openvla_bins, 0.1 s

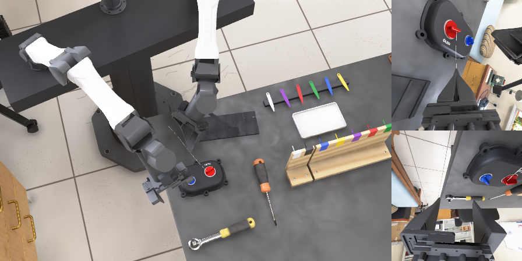R -62 172 1461, 43 78 46, 85 -52 9, 75. L -13 55 1550, -46 81 36, -40 18 -90, 0. Camera 2271, 0 -43 -90

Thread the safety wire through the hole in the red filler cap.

128 128 128 128 128 128 255 129 129 127 128 128 128 0
